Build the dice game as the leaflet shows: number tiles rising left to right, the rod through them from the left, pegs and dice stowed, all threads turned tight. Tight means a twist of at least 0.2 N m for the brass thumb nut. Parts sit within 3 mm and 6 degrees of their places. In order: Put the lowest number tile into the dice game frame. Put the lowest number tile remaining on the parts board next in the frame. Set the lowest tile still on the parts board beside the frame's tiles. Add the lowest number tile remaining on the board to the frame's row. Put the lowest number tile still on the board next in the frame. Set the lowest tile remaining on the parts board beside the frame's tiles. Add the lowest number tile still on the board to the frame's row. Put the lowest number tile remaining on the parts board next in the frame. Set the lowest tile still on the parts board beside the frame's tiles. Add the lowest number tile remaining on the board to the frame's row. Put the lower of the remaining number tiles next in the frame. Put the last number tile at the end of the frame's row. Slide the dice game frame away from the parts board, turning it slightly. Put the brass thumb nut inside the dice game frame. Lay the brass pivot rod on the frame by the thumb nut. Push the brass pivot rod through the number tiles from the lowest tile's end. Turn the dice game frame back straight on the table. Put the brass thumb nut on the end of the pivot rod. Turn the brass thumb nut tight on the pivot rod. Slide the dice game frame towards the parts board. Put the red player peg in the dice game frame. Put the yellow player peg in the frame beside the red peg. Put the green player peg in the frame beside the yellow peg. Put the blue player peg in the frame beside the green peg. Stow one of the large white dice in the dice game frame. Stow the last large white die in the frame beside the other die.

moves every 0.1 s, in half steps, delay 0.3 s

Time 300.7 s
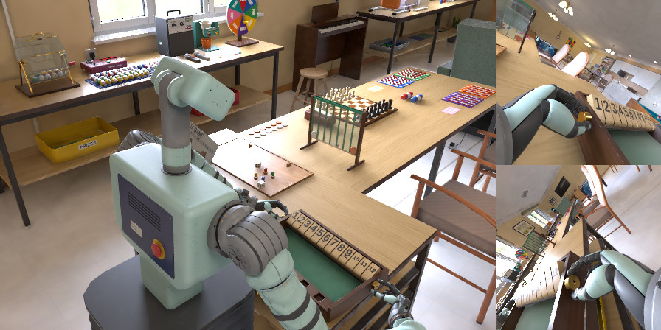C530 R600730475439501580575534557004t500527604i526550605m506538559e544700399 L536730559559521422420500439015t513476604i520448605m504448606e444669567

Rt514511497i495487494
Rt513513496i494486493
Ri493486493 Lt498488497m501505498
Rt513515495
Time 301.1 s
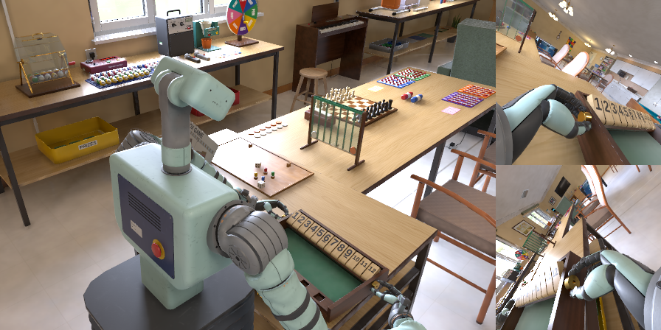C530 R600730475439501580575534557004t503527605i524550605m506538559e544700399 L536730559559521422420500439015t513476604i520448605m504448606e444669567

Rt513516494
Ri497484494
hold
Rt504498500i496502500
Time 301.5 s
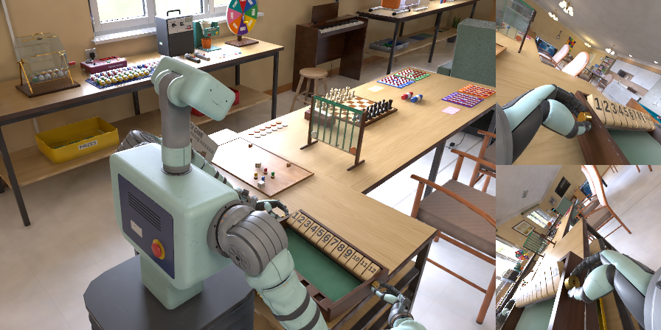C530 R600730475439501580575534557009t507524605i518553605m506538559e544700399 L536730559559521422420500439015t513476604i520448605m505448606e444669567

Rt502495500i497504500
Ri499504500
Rt496497500i504502500
Rt490501500i510499500
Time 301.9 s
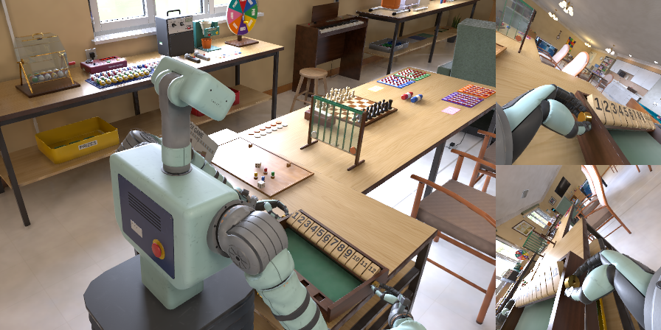C530 R600730475439501580575534557012t512522605i514556606m506538559e544700399 L536730559559521422420500439015t512476604i520448605m505448606e444669567

Rt486505500i512495500
Rt488507500i510494500
Rt497509500i503492499
Rt507513499i496487497
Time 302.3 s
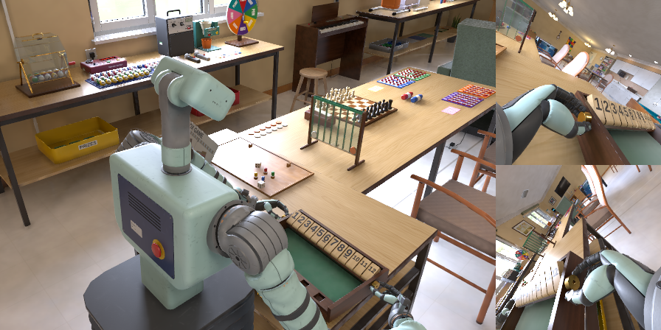C530 R600730475439501580575534557016t506519605i520558606m506538559e544700399 L536730559559521422420500439015t512476604i520448605m505448606e444669567

Rt513516497i492484494
Rt514510498
Lt501487496
Rt513511497i493487494
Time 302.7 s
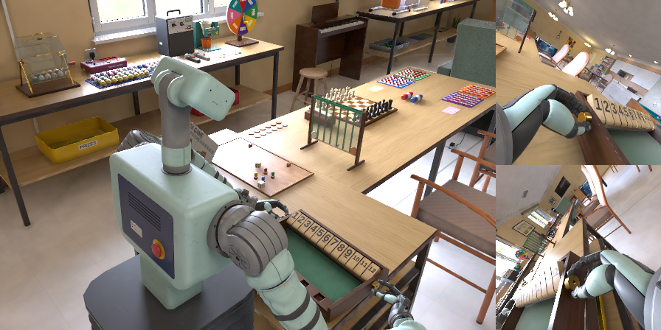C530 R600730475439501580575534557002t501528605i525549605m506538559e544700399 L536730559559521422420500439015t512476604i520448605m505448606e444669567

Rt513512497i492487494
Rt513513496
Rt513514495
Rt512516494i496485493
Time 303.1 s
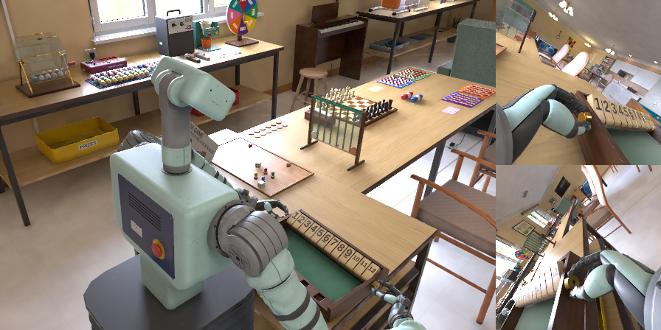C530 R600730475439501580575534557005t503527605i524550605m506538559e544700399 L536730559559521422420500439015t513476604i520448605m505448606e444669567

Rt511517494
hold
Rt503499500i496501500
Rt502496500i497503500
